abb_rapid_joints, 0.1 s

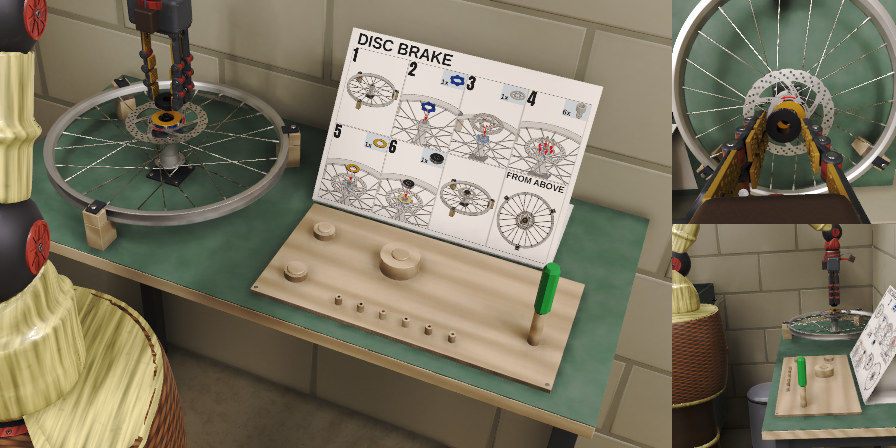R joints 1 26 27 77 0 50 -162, 680 -17 165, 0 -1 -100, 33 94 -1, 41. Torso joints 251. Base. Camera -619 -386 969, 78 4 -63, 9 -99 4
MoveAbsJ [1.5,25.8,26.8,77.0,-0.3,50.3,-161.8], vmax, fine, tool0;
g_MoveTo 41.5;
Set_torso [251.2];
Set_base [0.0,0.0,0.0];

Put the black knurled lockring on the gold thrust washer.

MoveAbsJ [1.1,26.7,27.1,76.7,0.4,49.1,-164.4], vmax, fine, tool0;
g_MoveTo 32.4;
Set_base [0.1,0.1,0.0];
